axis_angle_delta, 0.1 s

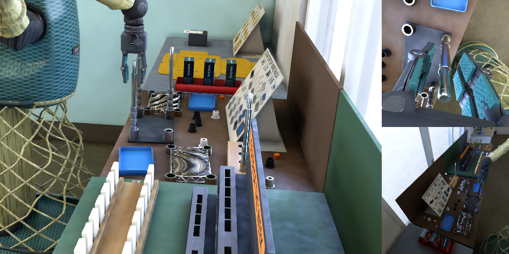R 519 -256 237, 0 0 -100, -98 -19 0, 40. Base. Camera 1044 -1877 753, -18 91 -38, 98 21 5

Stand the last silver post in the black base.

position: 0.0 0.0 4.0; rotation: -0.38 0.92 0.02 0.1
base: 0.0 0.0 0.0
